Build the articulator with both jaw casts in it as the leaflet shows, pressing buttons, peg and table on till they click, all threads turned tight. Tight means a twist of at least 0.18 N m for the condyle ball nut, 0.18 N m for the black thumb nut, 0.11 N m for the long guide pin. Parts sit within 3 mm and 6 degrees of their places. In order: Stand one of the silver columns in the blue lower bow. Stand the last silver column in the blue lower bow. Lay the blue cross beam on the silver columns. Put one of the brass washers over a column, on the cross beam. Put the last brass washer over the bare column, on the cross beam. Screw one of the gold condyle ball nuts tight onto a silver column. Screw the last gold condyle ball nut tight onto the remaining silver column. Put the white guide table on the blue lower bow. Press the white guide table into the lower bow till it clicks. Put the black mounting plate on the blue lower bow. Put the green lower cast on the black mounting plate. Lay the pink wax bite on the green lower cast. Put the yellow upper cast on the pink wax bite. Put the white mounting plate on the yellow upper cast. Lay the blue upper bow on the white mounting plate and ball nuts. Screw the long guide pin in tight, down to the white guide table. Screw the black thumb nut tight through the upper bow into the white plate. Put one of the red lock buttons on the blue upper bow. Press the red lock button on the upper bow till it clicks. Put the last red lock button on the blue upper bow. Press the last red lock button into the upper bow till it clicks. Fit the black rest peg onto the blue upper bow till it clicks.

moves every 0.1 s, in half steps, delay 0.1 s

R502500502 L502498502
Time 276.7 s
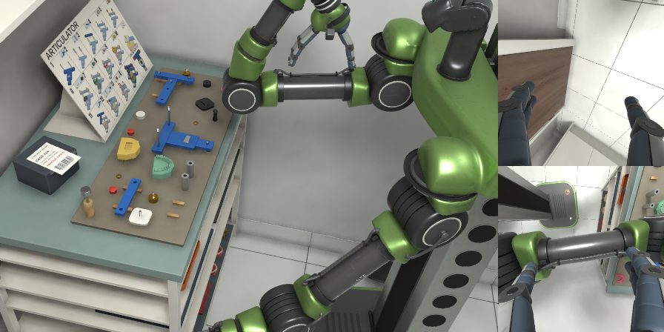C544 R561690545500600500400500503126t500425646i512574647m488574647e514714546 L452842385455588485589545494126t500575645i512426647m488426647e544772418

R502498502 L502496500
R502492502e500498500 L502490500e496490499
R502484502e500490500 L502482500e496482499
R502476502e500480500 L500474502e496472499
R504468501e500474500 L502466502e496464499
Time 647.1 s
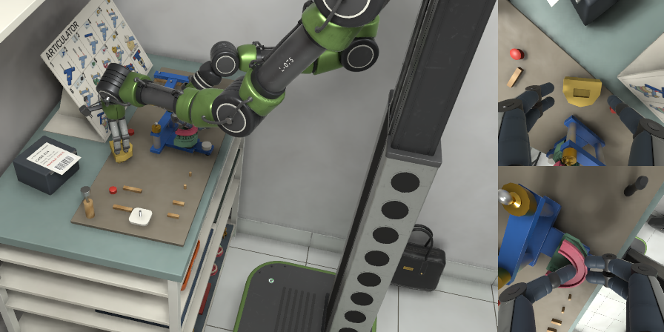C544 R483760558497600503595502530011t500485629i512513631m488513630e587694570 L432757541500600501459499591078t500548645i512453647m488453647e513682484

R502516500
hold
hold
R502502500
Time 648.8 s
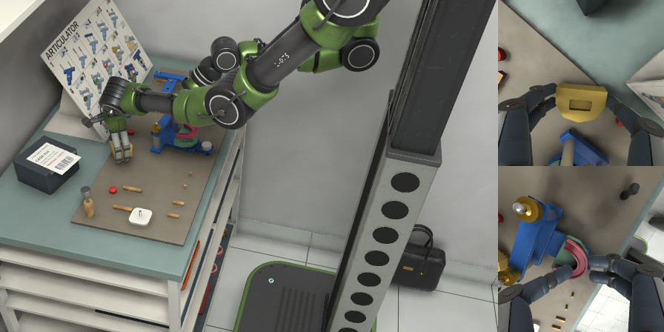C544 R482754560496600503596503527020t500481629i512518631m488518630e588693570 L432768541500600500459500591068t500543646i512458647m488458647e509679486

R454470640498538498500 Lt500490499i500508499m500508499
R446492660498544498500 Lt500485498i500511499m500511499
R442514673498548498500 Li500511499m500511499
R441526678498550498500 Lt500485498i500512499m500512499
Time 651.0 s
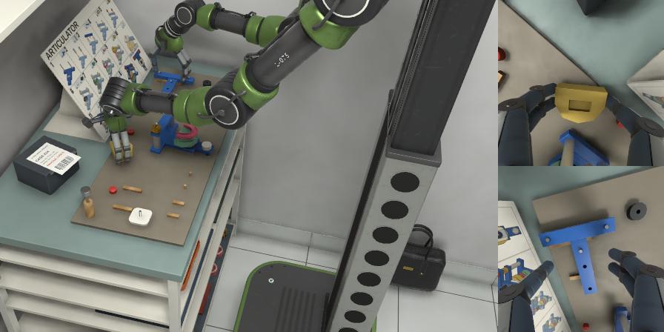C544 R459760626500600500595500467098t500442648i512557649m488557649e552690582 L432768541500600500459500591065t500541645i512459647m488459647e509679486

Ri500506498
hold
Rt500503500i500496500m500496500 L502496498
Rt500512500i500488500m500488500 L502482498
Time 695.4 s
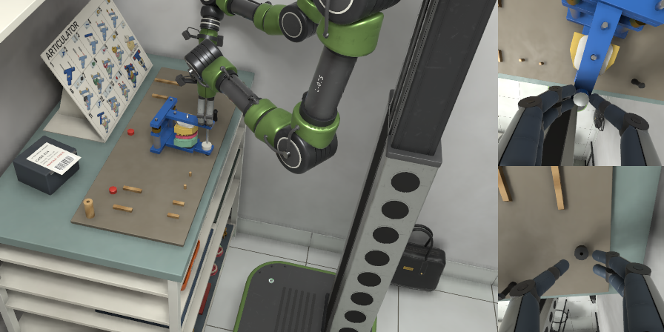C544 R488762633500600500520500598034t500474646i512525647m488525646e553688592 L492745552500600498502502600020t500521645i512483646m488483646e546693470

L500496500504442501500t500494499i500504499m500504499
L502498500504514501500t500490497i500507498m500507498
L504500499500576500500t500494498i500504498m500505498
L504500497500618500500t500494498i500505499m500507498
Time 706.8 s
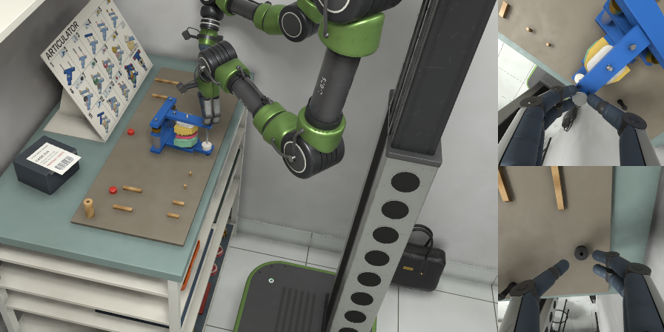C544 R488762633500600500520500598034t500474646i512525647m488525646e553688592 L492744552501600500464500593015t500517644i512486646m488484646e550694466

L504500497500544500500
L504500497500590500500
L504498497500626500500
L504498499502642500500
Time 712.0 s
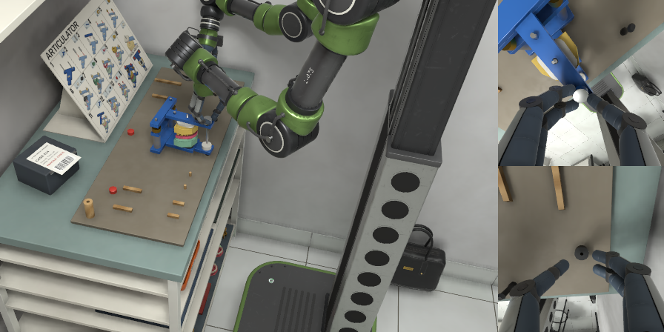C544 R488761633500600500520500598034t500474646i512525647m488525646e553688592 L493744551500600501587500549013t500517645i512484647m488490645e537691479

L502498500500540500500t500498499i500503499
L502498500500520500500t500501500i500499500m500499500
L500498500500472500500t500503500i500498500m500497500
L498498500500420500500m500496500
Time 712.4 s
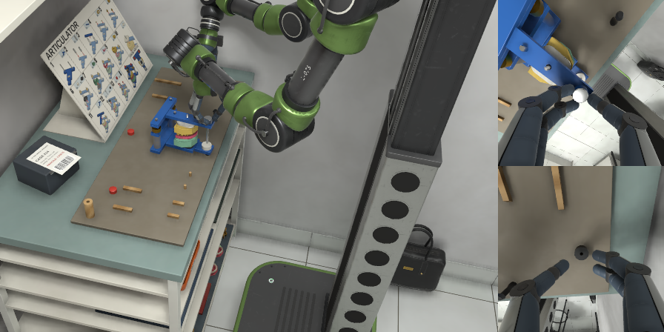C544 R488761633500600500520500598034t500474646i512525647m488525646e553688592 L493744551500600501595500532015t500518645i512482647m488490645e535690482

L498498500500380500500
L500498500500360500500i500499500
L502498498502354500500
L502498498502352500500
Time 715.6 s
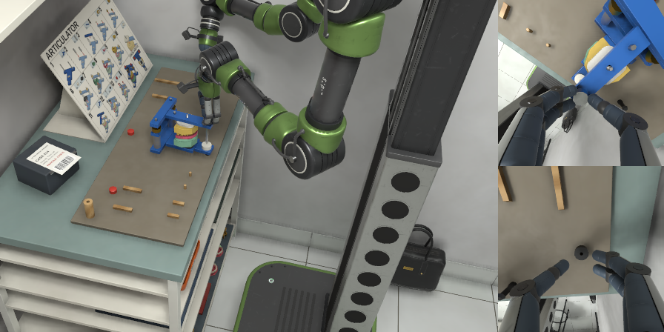C544 R488762633500600500520500598034t500474646i512525647m488525646e553688592 L492744552499600500464500593015t500518644i512486645m488485646e550694466

Lm500508498
hold
Lt500496499m500506499
Lt500499500i500501500m500502500
L502500498t500501500i500499500m500499500
Lt500502500i500498500m500498499
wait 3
L502500498500504500500t500498500
L502502500502506500500i500502501m500503500
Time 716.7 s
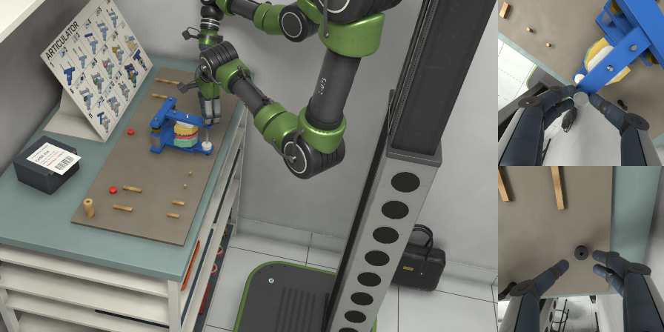C544 R488762633500600500520500598034t500474646i512525647m488525646e553688592 L492744552500600500464500593020t500521645i512484645m488483646e550694466

L502502500502504500500t500496500
L502502498500498500500
L502500498500496500500t500497499i500501499
Lt500490496i500507497m500509497
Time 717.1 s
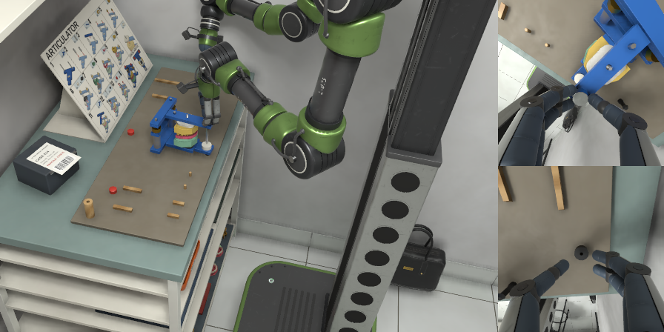C544 R488761633500600500520500598034t500474646i512525647m488525646e553688592 L492745552500600500466500594017t500519645i512485647m488484647e550694466

Lt500483492i500513494m500515494
Lt500482492i500514494m500516493
Lt500482492i500514494m500516493
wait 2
L504498497500510500500
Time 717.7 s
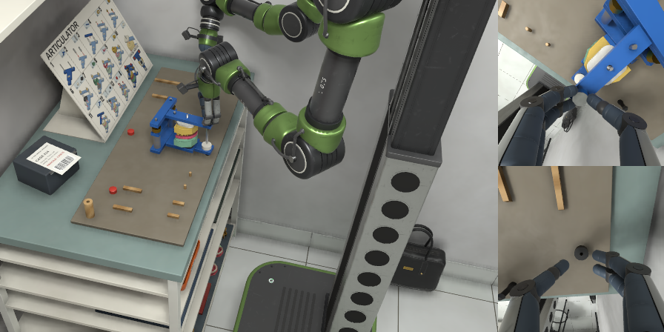C544 R488762633500600500520500598034t500474646i512525647m488525646e553688592 L492745552500600500464500593013t500517644i512487645m488486646e550694466

L504498497500520500500
L504498497500530500500
L502498498500534500500
L502498500502534500500
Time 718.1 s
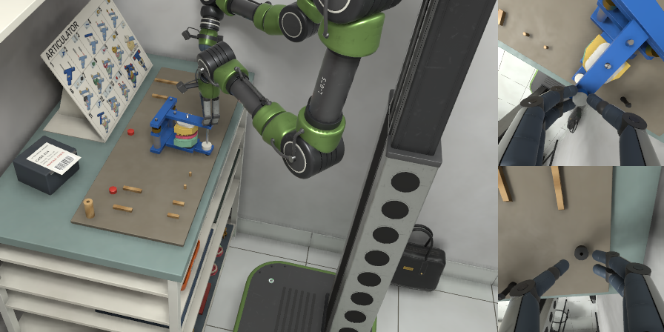C544 R488762633500600500520500598034t500474646i512525647m488525646e553688592 L492745552500600500474500597013t500517644i512487645m488486646e549694466

L502498500502534500500
L504498499502528500500
L504498499500522500500
L502498500500516500500
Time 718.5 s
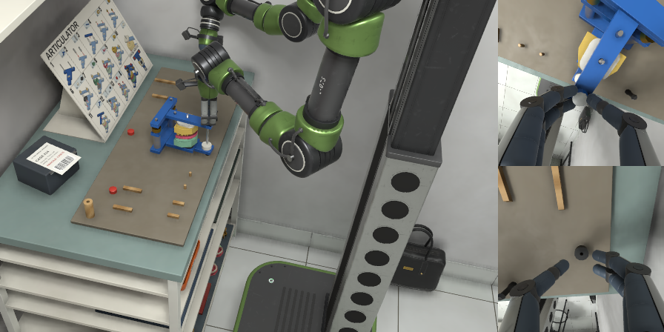C544 R488762633500600500520500598034t500474646i512525647m488525646e553688592 L492745552500600500491500600013t500516644i512487645m488486646e548694467

L502498500500514500500
L502498498500514502500
L504498497500514502500
L504498497500512500500
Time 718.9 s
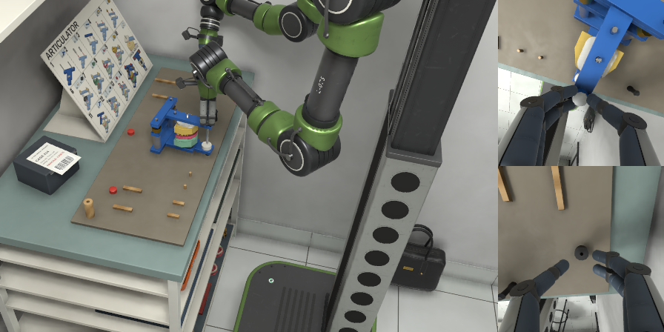C544 R488761633500600500520500598034t500474646i512525647m488525646e553688592 L492745552500600500498500600013t500516644i512487645m488486646e548694468

L502498498502512500500
L502498500502512500500
L504498499500514500500
L504498499500514500500
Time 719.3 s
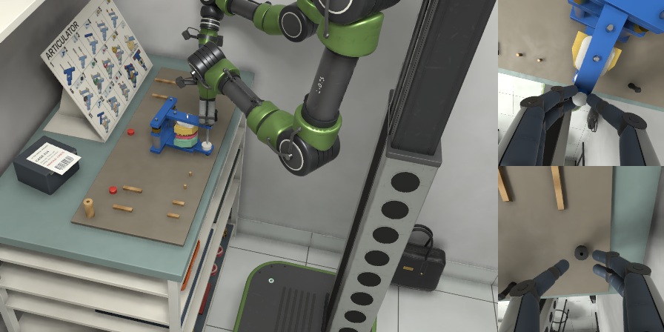C544 R488762633500600500520500598034t500474646i512525647m488525646e553688592 L492745552500600500504500600013t500516644i512487645m488486646e547694468

L502498500500514500500
L502498498500520500500
L502498498500498500500
hold
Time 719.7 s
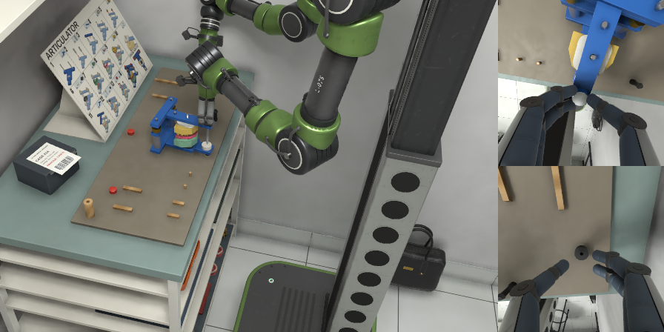C544 R488761633500600500520500598034t500474646i512525647m488525646e553688592 L492745552500600500512500599013t500516644i512486645m488486646e547694469

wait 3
Lt500487495i500512495m500512495
Lt500495498i500505498m500505498
Lt500501500i500499500m500499500
Lt500502500i500498500m500498500
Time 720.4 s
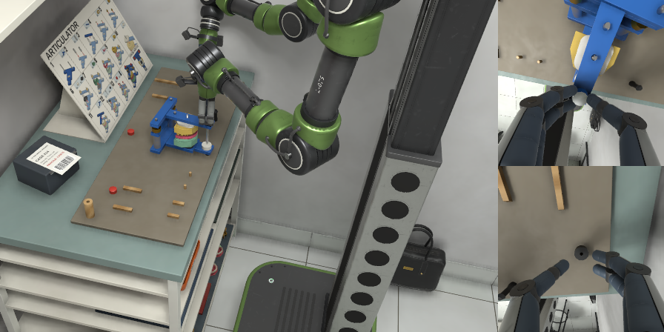C544 R488762633500600500520500598034t500474646i512525647m488525646e553688592 L492745552500600500508500600015t500517644i512485646m488485646e547694469

Lt500503500i500497500m500497500
hold
Lm500498500
Lt500499500i500499500
L502498498t500501500i500496500m500496500
L502484498t500511501i500486500m500486500
L502470498t500513501i500486500
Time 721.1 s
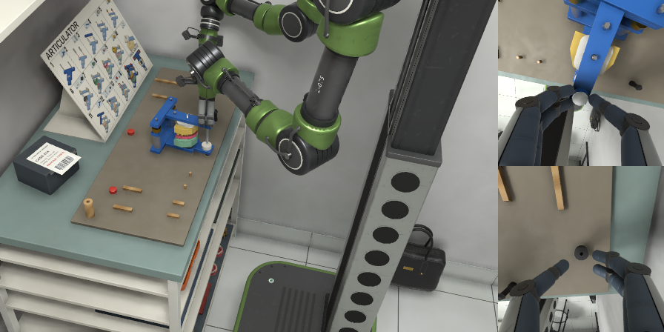C544 R488762633500600500520500598034t500474646i512525647m488525646e553688592 L492745552500600500508500600023t500520644i512481646m488480646e547694469

L492460491510498500500t500511501i500489501m500489500
L480464482522492499500t500506501
L456478466544484495500
L431494451565474490500i500499500
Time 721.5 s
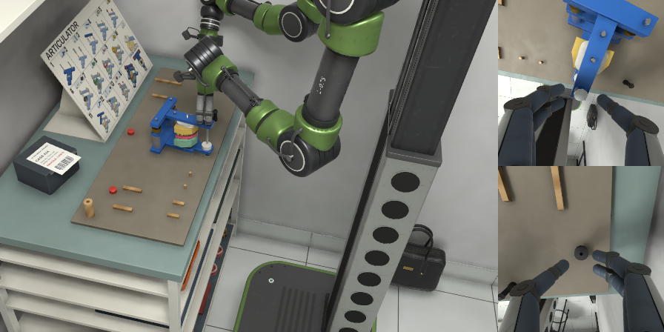C544 R488762633500600500520500598034t500474646i512525647m488525646e553688592 L491739551501600506506494600048t500533645i512468647m488468646e548694468

L414512438587468484500t500501500
L402524431598462480500
L402536433599462477500
L410542439591466477500
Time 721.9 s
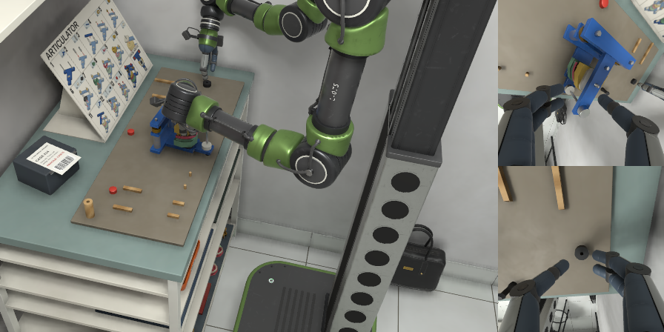C544 R488761633500600500520500598034t500474646i512525647m488525646e553688592 L478741543505587550488451586049t500534646i512467646m488467646e553694461

L427544452572474481500
L448546466552482485500
L472548481531488492500
L488552490
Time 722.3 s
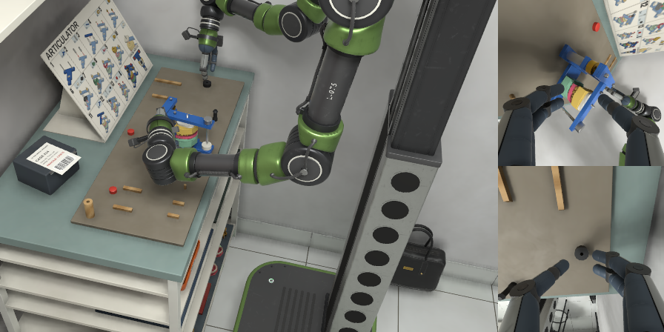C544 R488762633500600500520500598034t500474646i512525647m488525646e553688592 L466748537505561579471425559049t500534646i512467646m488467646e548694463

L499550496
L502542498
L502528498
hold
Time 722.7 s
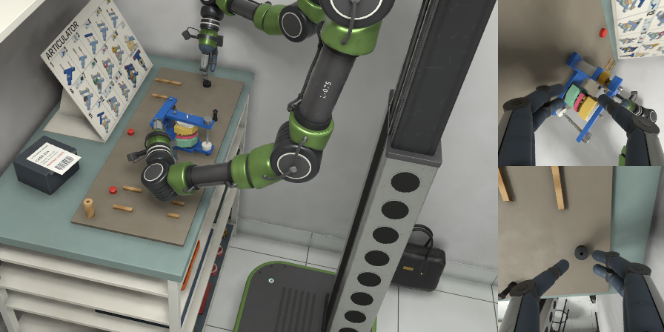C544 R488761633500600500520500598034t500474646i512525647m488525646e553688592 L465756536503557582469423555049t500534646i512467646m488467646e542693464

hold
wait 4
L502500500
hold
L502500500
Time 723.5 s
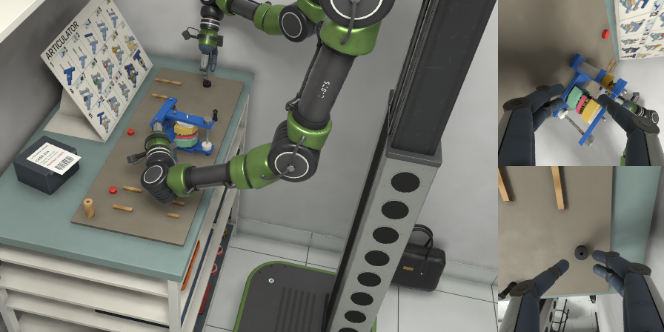C544 R488761633500600500520500598034t500474646i512525647m488525646e553688592 L465757536503557582469423555049t500534646i512467646m488467646e541693464

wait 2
L508502509
L512508520
L516512529
L518512535
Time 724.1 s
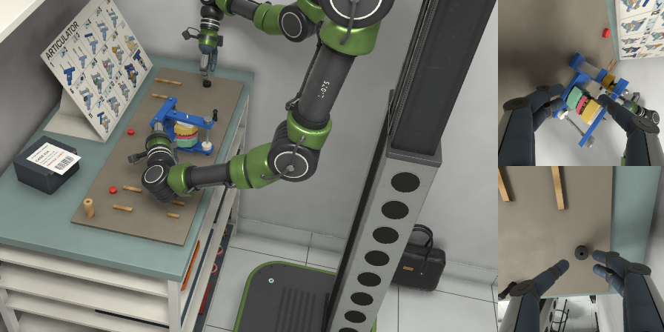C544 R488761633500600500520500598034t500474646i512525647m488525646e553688592 L466758537503557582469423555049t500534646i512467646m488467646e541693464

L516512536
L517512533500502498500
L516508525
L516504517
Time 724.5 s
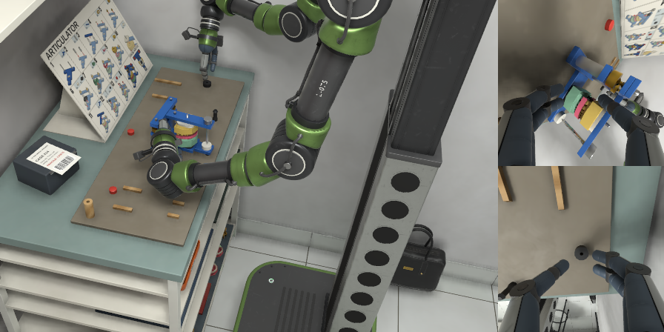C544 R488761633500600500520500598034t500474646i512525647m488525646e553688592 L468760543504557582469423556049t500534646i512467646m488467646e540693466

L515502513
L514500509
L509498506
L507498503
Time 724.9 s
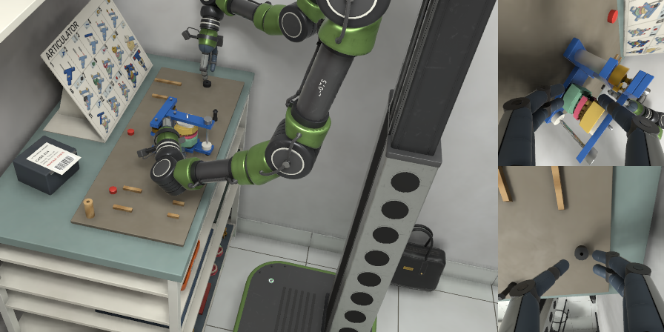C544 R488761633500600500520500598034t500474646i512525647m488525646e553688592 L470761546505558582469423556049t500534646i512467646m488467646e540693466

hold
hold
hold
R502512498
R502528498
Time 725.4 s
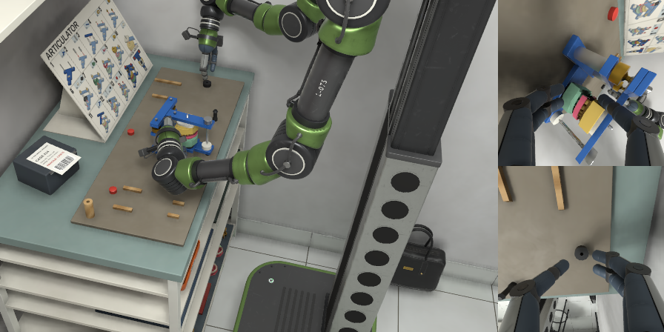C544 R488762633500600500520500598034t500474646i512525647m488525646e553688592 L471761547505558582468423556050t500534646i512467646m488467646e541693466

R502544498
R502548498
R502542498
R502532498
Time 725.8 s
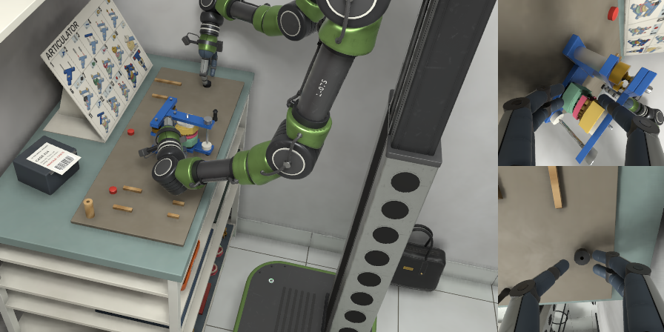C544 R488767633500600500520500598034t500474646i512525647m488525646e552688593 L471761547505558582468423556050t500534646i512467646m488467646e541693466

hold
R504508497
R502502500
Rt500505500i500495500m500497501 Lt500499500
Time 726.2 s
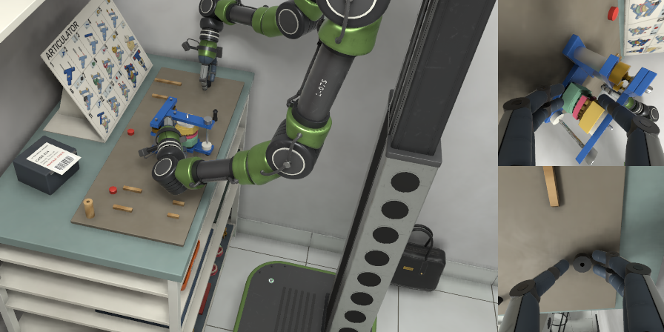C544 R488771633500600500520500598034t500474646i512525647m488525646e551687594 L471761547505558582468423556050t500534646i512467646m488467646e541693466

Rt500506500m500496501
Ri500494499m500495500
R502500500t500507500i500494500m500494500
Rt500503499i500498500m500497499
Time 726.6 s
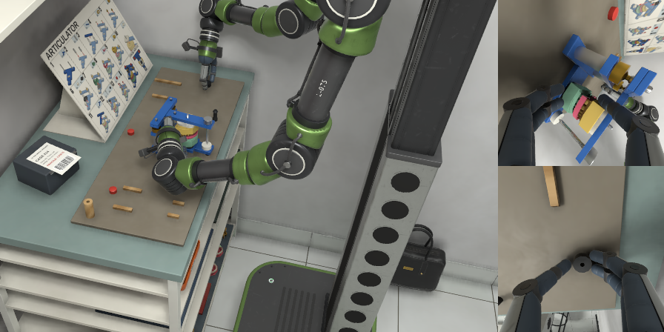C544 R488771633500600500520500598026t500478646i512521647m488522647e551687594 L471761547505558582468423556049t500534646i512467646m488467646e541693466

Rt500506498i500497499m500496499
Rt500510496i500494498m500494498
Rt500510497i500493498m500493498
Rt500507498i500495499
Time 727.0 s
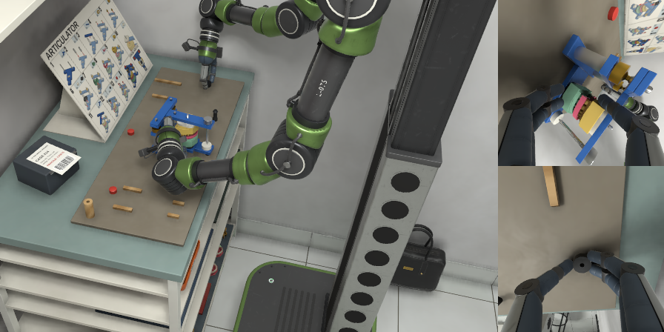C544 R488772633500600500520500598020t500481645i512517646m488519646e551687594 L471761547505558582469423556049t500534646i512467646m488467646e541693466

Rt500505499i500496499m500495499
hold
hold
hold
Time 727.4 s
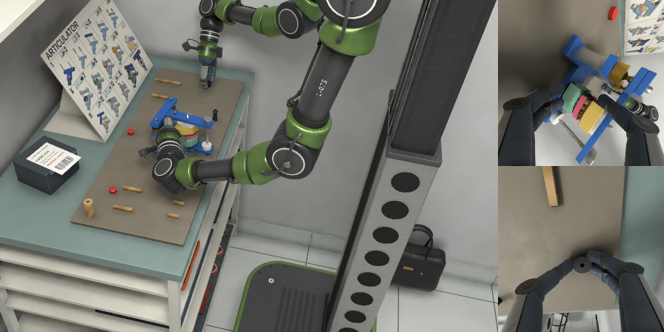C544 R488772633500600500520500598019t500481645i512517646m488518647e551687594 L471761547505558582469423556049t500534646i512467646m488467646e541693466

hold
R502500498
R501500496
hold
Rt500506498m500494498 Lt500500499
Rt500507498i500495499m500493498
Rt500508497i500494498m500492497
hold
R502498498
R502486498t500506498m500493498 Lt500500501
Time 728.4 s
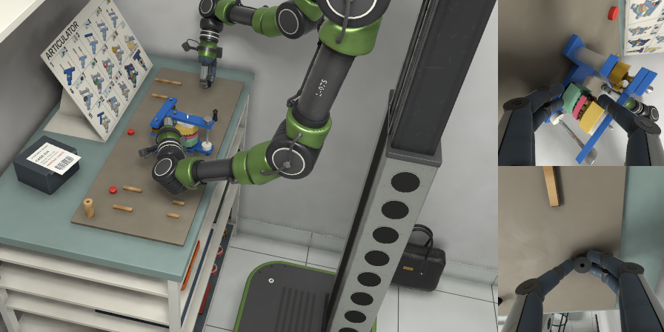C544 R488772633500600500520500598019t500482645i512517646m488518646e551687594 L471761547505558582469423556049t500534645i512467646m488467646e541693466

R500470492i500495498m500494498
R498452472500496500500t500505499i500496499
R496440444500490500500
R494430411502484502500
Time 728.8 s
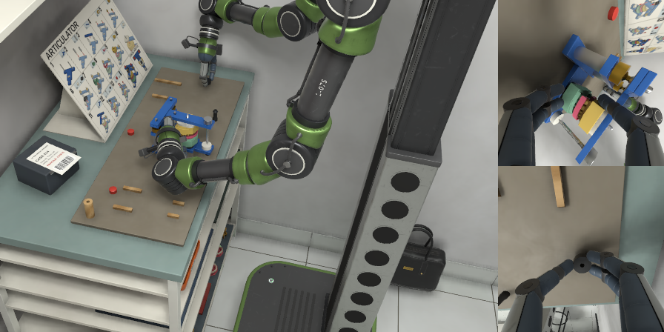C544 R488767631500600500519500598019t500481645i512517646m488518646e552688592 L471761547505558582469423556050t500534646i512467646m488467646e541693466

R490424386503478504500t500506498
R491422367504474507500i500495498
R491424357504472511500t500508497m500493498
R490428353502470512500i500494498
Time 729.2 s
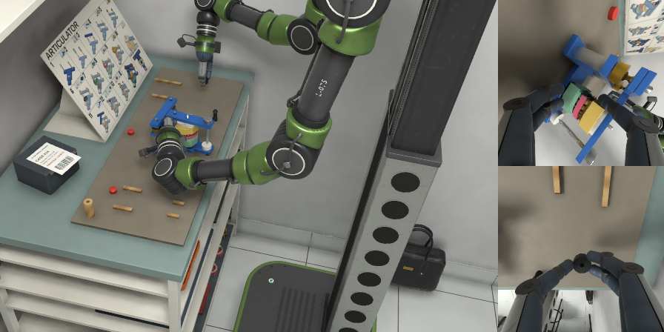C544 R486756613498600502507498600019t500481645i512517646m488518646e558691582 L471761547505558582469423556050t500534646i512467646m488467646e541693466

R489432351502470512500
R489438349500470508500
R489446347499470506500
R489454347496470501500
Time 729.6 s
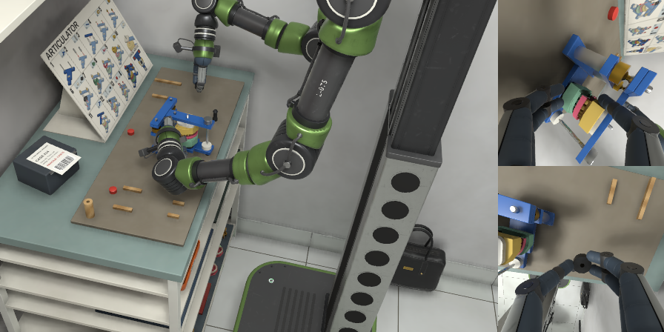C544 R484745590492600503491496600019t500482645i512517646m488518646e566693574 L471761547505558582469423556050t500534646i512467646m488467646e541693466

R487462351495474497500 Lt500499500
R488474364496478493500
R490486382498482488500
R491496410499488486500
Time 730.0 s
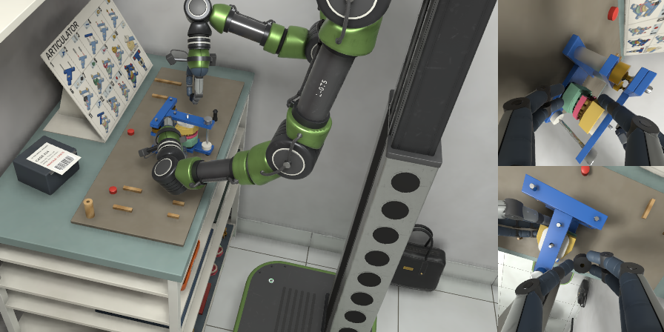C544 R482739567493600501477498597019t500482645i512517646m488518646e567694571 L471761547505558582469423556049t500534646i512467646m488467646e541693466

R495502436500492488500
R498502462t500506498i500495498
R500502482499498496500t500504499i500496499m500494499
R501500494
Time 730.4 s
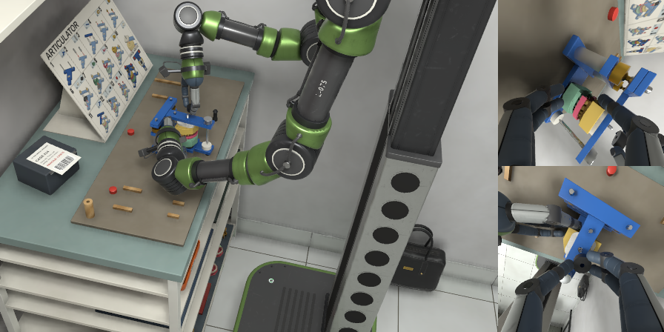C544 R481740557499600501473499596019t500481645i512517646m488518646e563693570 L471761547505558582469423556049t500534646i512467646m488467646e541693466

Rt500505499
Rm500495498 Lt500500499
hold
hold
